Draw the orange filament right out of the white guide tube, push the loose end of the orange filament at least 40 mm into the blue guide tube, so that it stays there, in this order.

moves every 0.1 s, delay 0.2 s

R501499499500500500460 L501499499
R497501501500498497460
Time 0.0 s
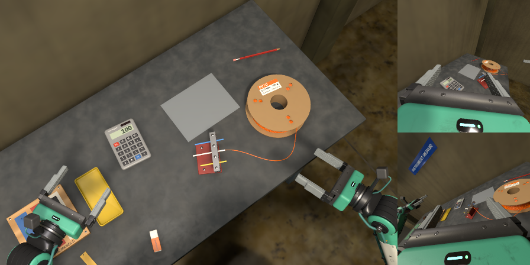C568 R574753331420507560557543571110e658818250 L439742318543513589590503456110e404774186

R491505504501496492460
R483510508501494488460
R477513511500493485468
R473515513500492483500
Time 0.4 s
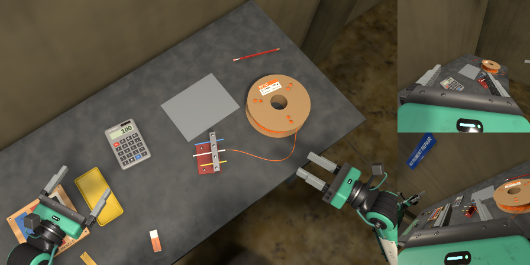C568 R571754332419513557557538573050e659816253 L439742318543513589590503456110e404774186

R473516513501492483500
R474517513501492483500
R474517512501492483500
R475518512501492483500
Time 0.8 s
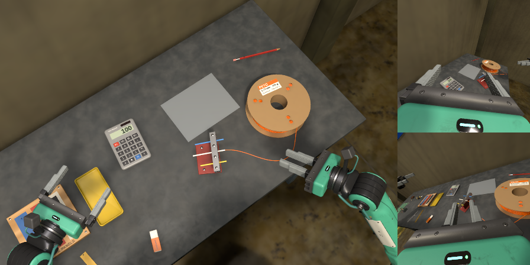C568 R560761338418532548556524580028e658810269 L439742318543513589590503456110e404774186

R476520513501492483500
R476521512500491483500
R477521512500491483500
R478523511501492483500
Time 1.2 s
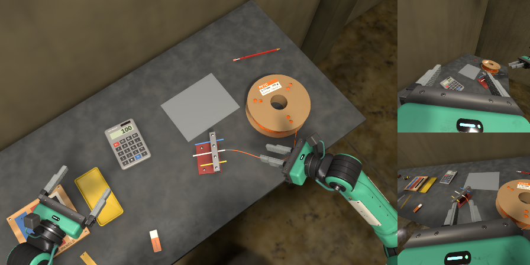C568 R549770344424551539550509586028e652803284 L439742318543513589590503456110e404774186

R480524510501492483500
R482525509501492483500
R484525509501492484500
R487524508501492484500
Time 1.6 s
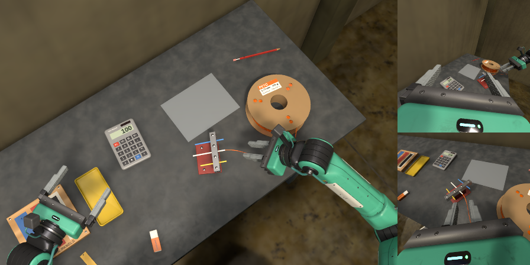C568 R539780349435569530539497592028e645795296 L439742318543513589590503456110e404774186

R490522506500492483500
R492519504500493484500
R494516502501494488500
R496512501501496492500
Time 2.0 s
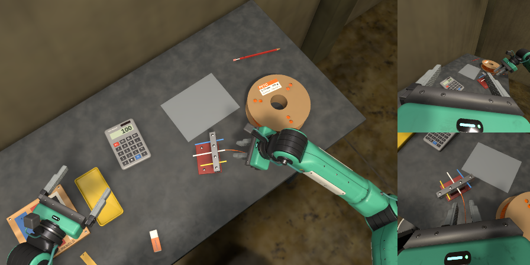C568 R533791353452585523525488596028e635787306 L439742318543513589590503456110e404774186

R497509501e492502501
R498505501
hold
hold
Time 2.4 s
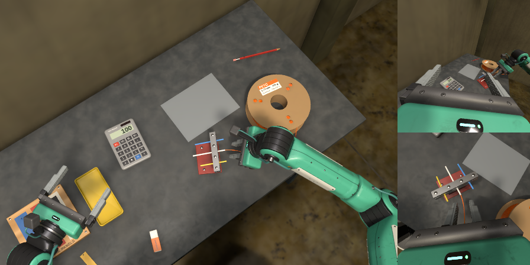C568 R531796354457588522521485597028e632787307 L439742318543513589590503456110e404774186

hold
hold
hold
R502498498
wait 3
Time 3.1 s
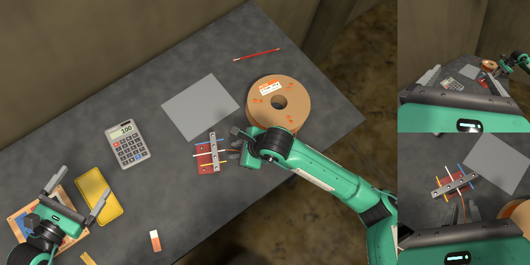C568 R531796354457588522521485597028e632787307 L439742318543513589590503456110e404774186

R501499499500500500472
hold
hold
hold
hold
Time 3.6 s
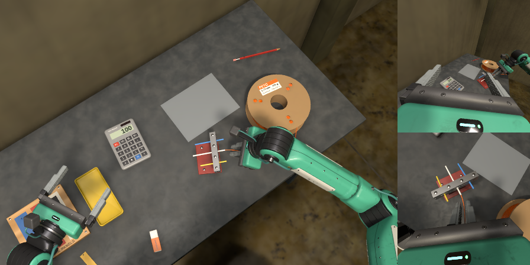C568 R531796354458588522521485597000e632787307 L439742318543513589590503456110e404774186

hold
R505498499500499500500
R510497500500498499500
R515495501500497498500
R518494501500497497500
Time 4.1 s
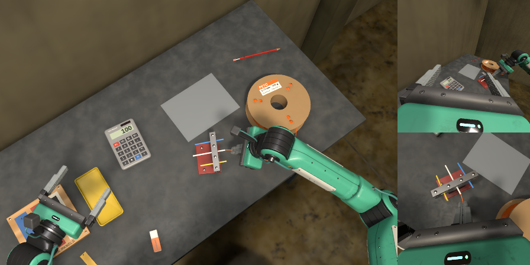C568 R533796354458588522520485597000e633787307 L439742318543513589590503456110e404774186

R521493502500497497500
R523493502499497498500
R524493502499497498500
R524494502499497497500
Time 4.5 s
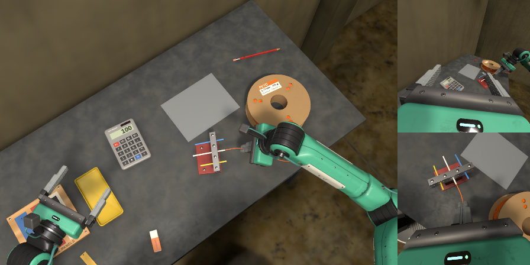C568 R541793355460590520514485598000e639783307 L439742318543513589590503456110e404774186

R519494501500497497500
R514496501500498498500
R508497500
hold
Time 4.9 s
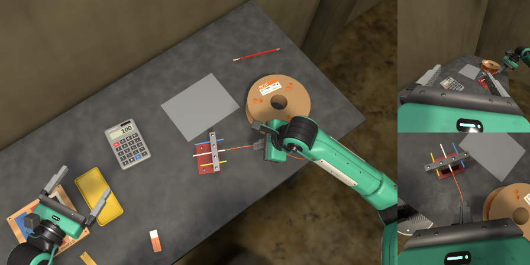C568 R549791356463591518510485598000e644781306 L439742318543513589590503456110e404774186

R501499499
hold
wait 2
R502499506500500499500
R502499512500500498500
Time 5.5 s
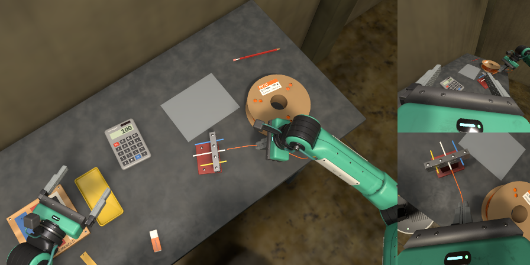C568 R550791356463591517510485598000e645780306 L439742318543513589590503456110e404774186

R502499515501500497500
R501499514501500496500
R500498511501500496500
R499498507500500497500
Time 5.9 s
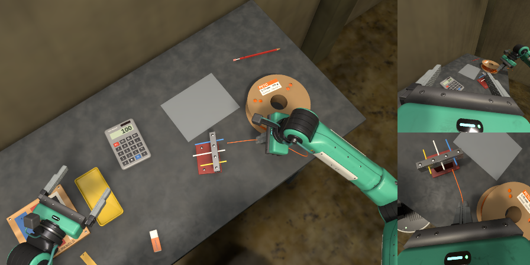C568 R550791362467593518509484598000e642777309 L439742318543513589590503456110e404774186

R499499503
R498500500
R498500498
R499500498
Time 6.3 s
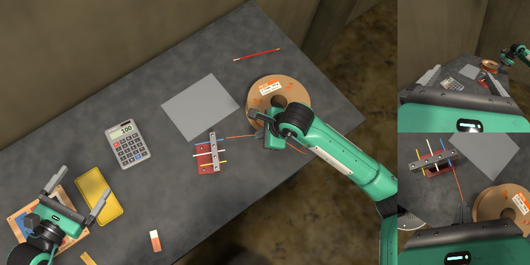C568 R549791364470594518509484598000e640776310 L439742318543513589590503456110e404774186

hold
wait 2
R500499499
R499500498
R498500498
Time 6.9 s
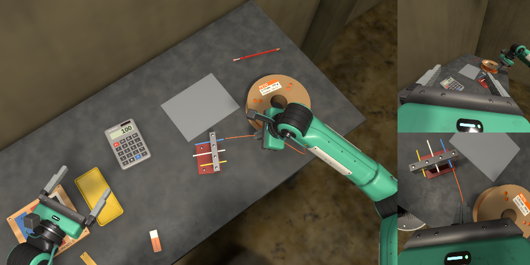C568 R549791364470594518509484598000e640776310 L439742318543513589590503456110e404774186

R498500498
R498500499
R498500499
R497500499e495504500
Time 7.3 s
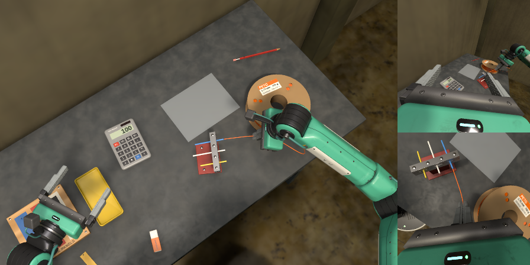C568 R548791364470594518509484598000e639776311 L439742318543513589590503456110e404774186

R497500498
hold
hold
hold
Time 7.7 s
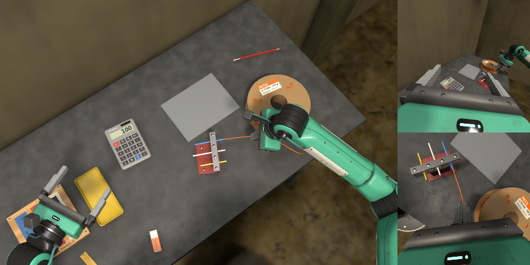C568 R546792363470594518509484598000e638777311 L439742318543513589590503456110e404774186

R498500499501499500500
R494500499500499499500
R490501499500499499500
R487501499500499499500
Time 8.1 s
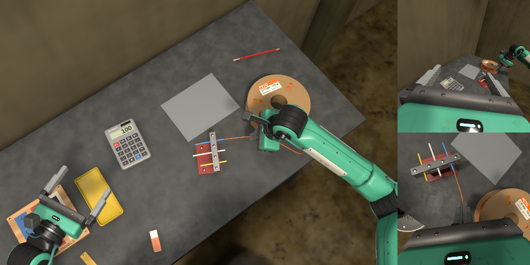C568 R545792363470594518508484598000e636777311 L439742318543513589590503456110e404774186

R486502499500498498500
R486501499
R486502499500499499500
R487502498500499499500
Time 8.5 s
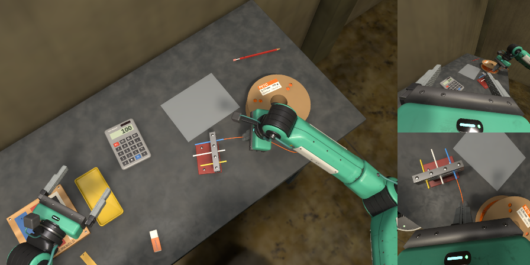C568 R539793363472595517506484599000e631776313 L439742318543513589590503456110e404774186

R489501499500498499500
R492500499
hold
R499499499
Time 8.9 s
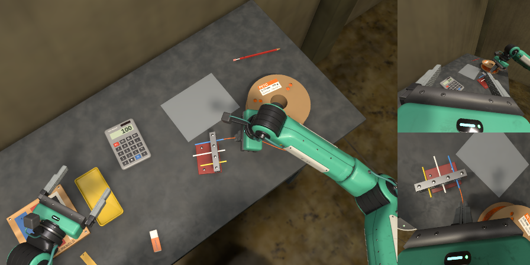C568 R534794363473595516504484599000e628775314 L439742318543513589590503456110e404774186

R501499499
hold
R501499499500500499540
hold
R501499499500500500500
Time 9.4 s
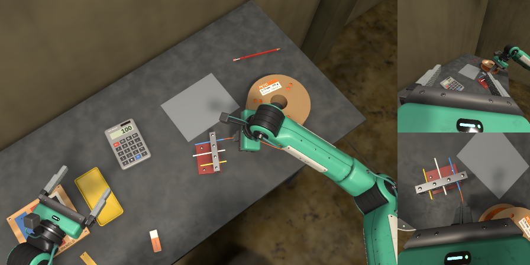C568 R533794363473595516503484599002e626775315 L439742318543513589590503456110e404774186

hold
R501498499
R502493498
R504487497
